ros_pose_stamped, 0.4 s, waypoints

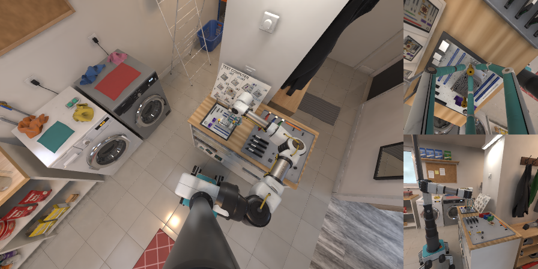R 587 -45 82, 0 0 -100, -99 13 0, 30, tips 0 -21 199, 18 11 200, -19 10 200. Base. Camera 38 15 1062, 33 14 -93, 37 -93 0
pose: {position: {x: 0.5870, y: -0.0455, z: 0.0816}, orientation: {x: 0.659, y: -0.752, z: 0.001, w: 0.000}}
gripper: {position: 0.0300}
thumb: {thumb_x: 0.0000, thumb_y: -0.0214, thumb_z: 0.1993}
index: {index_x: 0.0183, index_y: 0.0106, index_z: 0.1996}
middle: {middle_x: -0.0189, middle_y: 0.0105, middle_z: 0.1998}
base: {forward: 0.0000, left: 0.0000, turn_left: 0.000}

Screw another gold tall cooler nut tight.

pose: {position: {x: 0.5874, y: -0.0455, z: 0.0817}, orientation: {x: 0.922, y: -0.387, z: 0.001, w: -0.003}}
gripper: {position: 0.0170}
thumb: {thumb_x: 0.0000, thumb_y: -0.0148, thumb_z: 0.1993}
index: {index_x: 0.0123, index_y: 0.0069, index_z: 0.1996}
middle: {middle_x: -0.0127, middle_y: 0.0067, middle_z: 0.1998}
base: {forward: 0.0000, left: 0.0001, turn_left: 0.000}
